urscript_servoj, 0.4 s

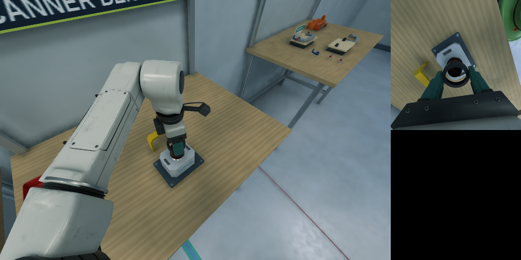R joints -63 75 85 99 -76 -97 -118, 783 95 994, 0 0 -100, -99 11 0, 59. Torso joints 479. Base. Head -26 51. Camera 511 161 1394, 57 -28 -78, -45 -90 0
servoj([-1.0955, 1.3095, 1.4829, 1.7208, -1.3226, -1.6949, -2.0591])
rq_move(96)
set_torso([0.479])
set_base([0.000, 0.000, 0.0000])
set_head([-0.4618, 0.8868])

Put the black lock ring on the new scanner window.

servoj([-1.0973, 1.3044, 1.4802, 1.7168, -1.3152, -1.6904, -2.0740])
rq_move(123)
set_base([0.000, 0.000, -0.0001])
set_head([-0.4631, 0.8865])
